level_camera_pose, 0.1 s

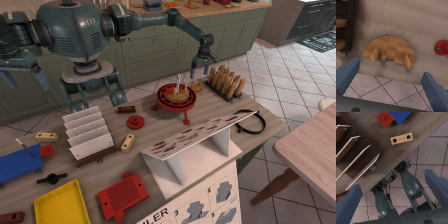R -474 389 489, 0 100 1, -100 0 0, 98. L 221 563 887, -2 100 0, -86 -1 -51, 96. Base. Camera 677, 4 71 70, 100 -6 0
R381597372500600501400500500098 L555641472498600500414499449096 B500500500

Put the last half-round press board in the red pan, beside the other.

L555644472499600500414499449096
